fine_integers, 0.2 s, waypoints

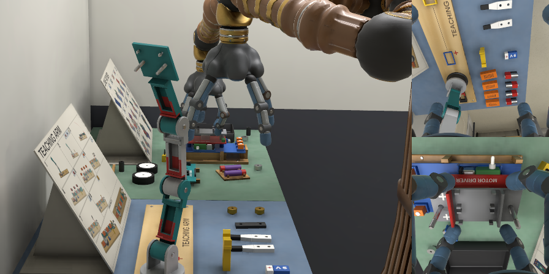R 552 -351 107, 1 -1 -100, 74 -67 1, 97, tips 0 -59 179, 59 0 179, 0 58 179, -58 0 179. L 480 333 287, 0 0 -100, -78 -63 0, 195, tips 0 110 179, 110 0 179, 0 -110 179, -110 0 179. Base. Camera 506 1751 652, 2 -96 -27, -100 -2 2
55229,-35134,10656,28645,12724,41,9742,0,-5854,17912,5861,-1,17911,5,5849,17900,-5833,-33,17867,47995,33255,28685,28306,-13558,29,19540,0,10975,17883,10983,0,17879,0,-10982,17880,-10983,2,17879,0,0,0

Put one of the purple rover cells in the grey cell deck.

55046,-34997,14244,28717,12531,17,9745,0,-5843,17913,5789,1,17899,5,5773,17891,-5846,-33,17860,47956,33287,28693,28307,-13557,39,19540,0,10979,17881,10985,0,17878,0,-10986,17877,-10984,2,17878,6,-7,-2
